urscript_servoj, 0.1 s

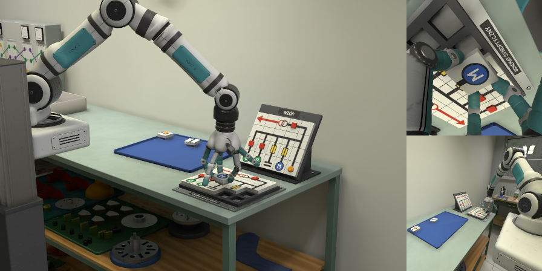R joints 51 42 93 4 49 -142, 427 -427 940, 0 8 -100, 1 100 8, 49, tips 0 -33 147, 112 -36 129, 18 26 146, -19 26 147, -119 -38 123. Torso joints 744. Base. Camera -882 -1652 1574, 68 68 -27, 70 -71 -1
servoj([0.8814, 0.7244, 1.6305, 0.0616, 0.8476, -2.4857])
rq_move(175)
set_thumb([0.000, -0.033, 0.147])
set_index([0.112, -0.036, 0.129])
set_middle([0.018, 0.026, 0.146])
set_ring([-0.019, 0.026, 0.147])
set_little([-0.119, -0.038, 0.123])
set_torso([0.744])
set_base([0.000, 0.000, 0.0000])

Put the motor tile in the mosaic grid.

servoj([0.8976, 0.7850, 1.5996, 0.0619, 0.8131, -2.5161])
rq_move(199)
set_thumb([0.000, -0.026, 0.144])
set_middle([0.015, 0.021, 0.145])
set_ring([-0.017, 0.021, 0.145])
set_base([0.000, 0.000, -0.0002])
